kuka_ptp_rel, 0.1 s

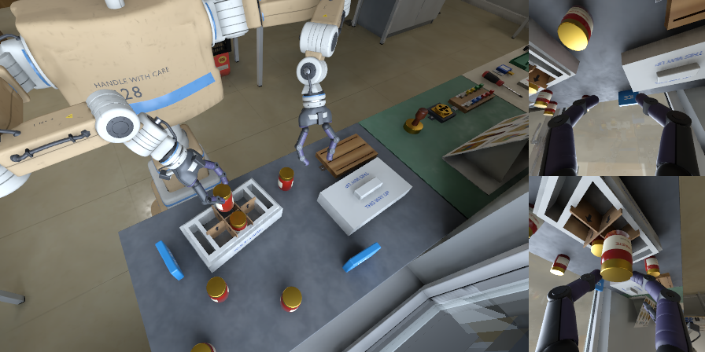R joints 93 8 -87 106 -66 -20 37, 397 49 176, 32 47 -82, -83 56 0, 40, tips 0 -29 146, 0 27 146. L joints 116 68 -115 127 -56 -18 40, 437 332 177, 55 -15 -82, 27 96 0, 55, tips 0 36 146, 0 -35 146. Torso joints 517. Base. Camera 750 -44 741, -49 31 -82, 51 86 2

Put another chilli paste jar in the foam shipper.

R: PTP_REL {A1 -0.46, A2 -0.01, A3 -0.28, A4 -0.20, A5 0.36, A6 -0.39, A7 -0.44}
R: GRIP(24.1)
L: GRIP(54.6)
